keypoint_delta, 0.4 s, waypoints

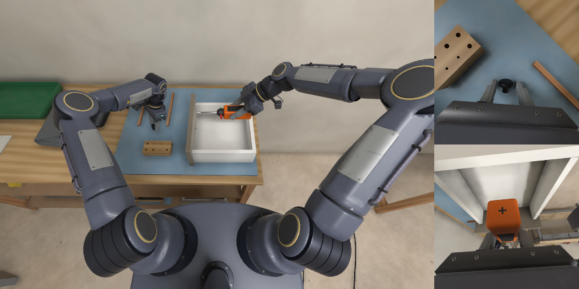R 60 555 467, -69 73 -1, 0 -1 -100, 42. L -299 717 517, -26 94 -21, -63 0 78, 42. Base. Head 0 60. Camera 746, 0 87 50, 100 0 0

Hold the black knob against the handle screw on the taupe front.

R500499500500500490500500510 L457494466580513564581512565 B500500500
